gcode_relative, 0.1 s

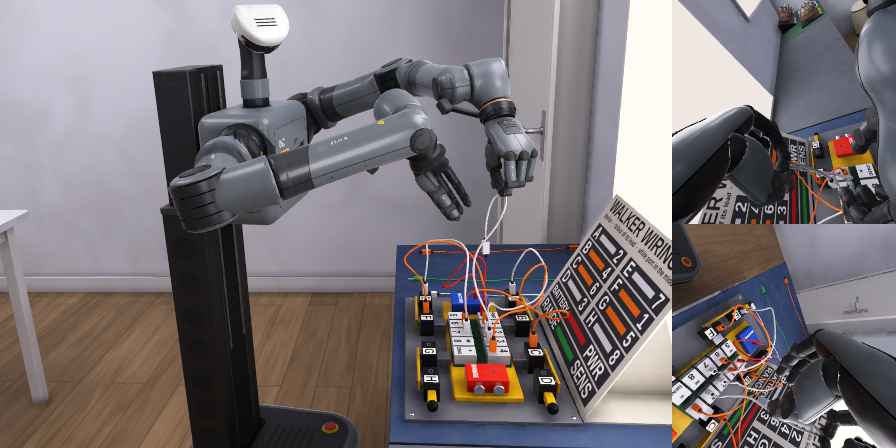R 516 -243 291, 56 -8 -82, -14 97 -19, 31, tips 17 23 124, 26 70 125, 6 70 124, -15 70 121. L 607 -239 323, 0 0 -100, -53 85 0, 0, tips 18 -39 108, 24 -50 109, 6 -45 63, -14 -43 56. Base. Camera 610 -1358 623, -26 92 -30, 97 26 -5

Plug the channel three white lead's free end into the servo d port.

T1 G91 G1 X-7.3 Y-2.5 Z0.2 A0.3 B-0.3 C0.2 S30.5
T2 G91 G1 X-6.5 Y-2.0 Z0.0 A0.0 B0.0 C0.0 S0.3
